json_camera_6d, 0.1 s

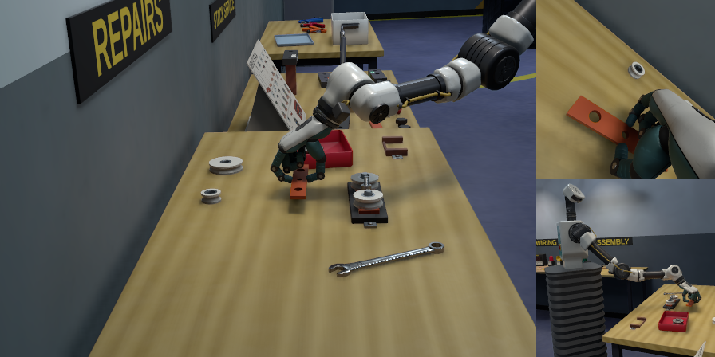R 63 10 1477, 4 94 33, -100 1 10, 15, tips 18 25 107, 18 66 109, 6 45 63, -10 43 56, -22 42 51. Base. Camera 534, -4 -94 -33
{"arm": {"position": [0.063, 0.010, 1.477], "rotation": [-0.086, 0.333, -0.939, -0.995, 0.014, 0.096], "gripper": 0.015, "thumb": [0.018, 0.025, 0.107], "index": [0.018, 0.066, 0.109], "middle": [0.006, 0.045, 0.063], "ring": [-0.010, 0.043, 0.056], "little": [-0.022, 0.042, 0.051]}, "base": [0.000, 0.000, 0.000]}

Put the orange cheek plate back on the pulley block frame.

{"arm": {"position": [0.071, -0.020, 1.463], "rotation": [-0.085, 0.333, -0.939, -0.995, 0.014, 0.096], "gripper": 0.000, "thumb": [0.018, 0.035, 0.102], "index": [0.020, 0.055, 0.104], "middle": [0.006, 0.045, 0.063], "ring": [-0.010, 0.043, 0.056], "little": [-0.022, 0.042, 0.050]}, "base": [0.000, 0.000, 0.000]}
